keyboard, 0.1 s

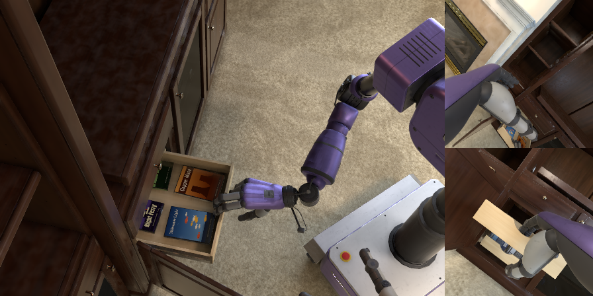R 61 1867 795, -64 77 0, -77 -64 1, 110, tips 26 13 218, 41 149 219, 11 150 219, -17 70 116, -37 69 105. L 308 1215 341, -55 17 82, 82 -5 56, 168, tips 26 18 216, 37 -182 218, 7 -183 219, -22 -184 213, -49 -181 180. Camera 1872, 1 86 51, 100 -1 0

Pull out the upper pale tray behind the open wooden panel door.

R> d17 s3 x1
